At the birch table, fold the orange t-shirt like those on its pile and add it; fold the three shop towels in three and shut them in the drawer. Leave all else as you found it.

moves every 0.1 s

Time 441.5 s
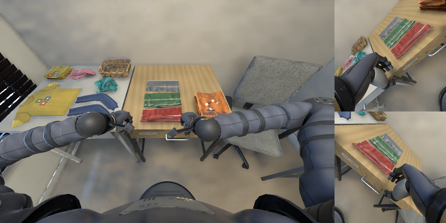C552 R520626320499600508483492598034t515522625i521571625m504571625r487571621l472574609e606568299 L452622320500600500485500401029t515475624i521431625m504431626r488431622l473429609e371579268 E500552

R498519489513501502500
R498519490513501502500
R498520492513501502500e494524496
R498521493513501503500e493523495
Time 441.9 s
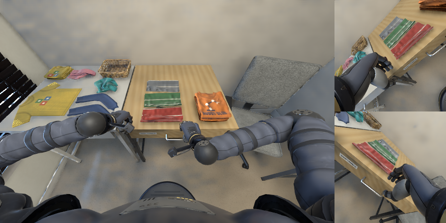C552 R519634317496596527484473595035t515522624i521571625m504572625r487572621l472574609e603580297 L452621320500600500485500401029t515475624i521431625m504431626r488431622l473429609e371579268 E500552

R498521494513500503500
R498521495513500502500
R498522497512501502500
R498524498512501502500
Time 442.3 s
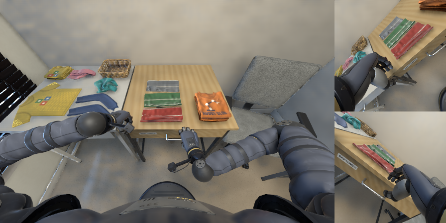C552 R518643315493589545487454588035t515522624i521571625m504572625r487572621l472574609e600590294 L452622320500600500485500401029t515475624i521431625m504431626r488431622l473429609e371579268 E500552

R497526499512500502500
R497527501512500502500e493525485
R498527502511500502500e495527480
R498527502511500502500e494525480
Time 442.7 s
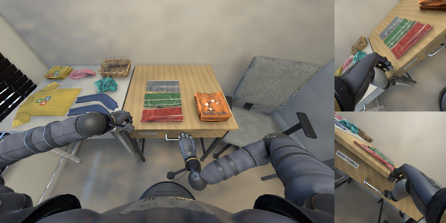C552 R517655316491579560488439578035t515522624i521571625m504572625r487572621l472574609e596602287 L452622320500600500485500401029t515475624i521431625m504431626r488431622l473429609e371579268 E500552

R498527504511500502500
R498526505510500502500
R498521505508500501500
R498514504506500501500
